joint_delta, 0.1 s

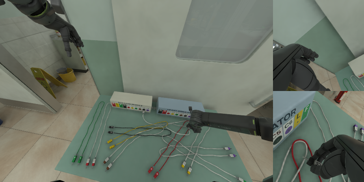R joints 77 65 -121 106 -130 65 -17, 415 -376 48, 21 27 -94, -14 -94 -30, 8, tips 12 30 104, 20 50 105, 6 51 105, -9 36 47, -18 35 43. L joints 153 50 -127 101 104 -72 43, 512 248 552, 0 0 -100, -100 0 0, 81, tips 13 10 103, 18 -89 104, 3 -90 105, -11 -90 102, -24 -88 86. Torso joints 802. Base. Camera 134 0 694, 70 0 -71, 1 -100 0

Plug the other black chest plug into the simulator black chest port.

R499485507472521491487492t502516494i499490497m499491496r500500500l500500500 B500500500
